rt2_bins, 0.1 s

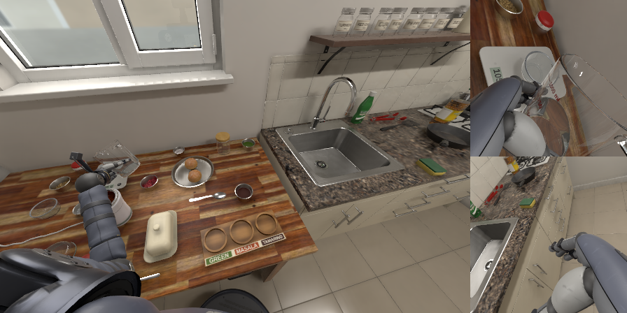R 351 -512 313, 67 47 -58, 46 -87 -18, 96, tips 15 -12 123, 21 106 124, 4 106 125, -13 107 122, -28 104 102. L 468 682 141, 94 2 -34, 19 -87 46, 96, tips 14 13 122, 21 -109 123, 3 -105 125, -13 -102 122, -28 -101 104. Base. Head 16 44. Camera 129 23 677, 69 20 -69, 28 -96 0

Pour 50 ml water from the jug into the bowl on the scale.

0 128 128 128 128 128 128 0 128 128 128 128 128 128 128 128 128 128 128 128 128 128 128 127 129 124 113 127 128 17 128 128 128 128 128 128 128 128 128 128 128 128 128 128 128 128 128 128 128 128
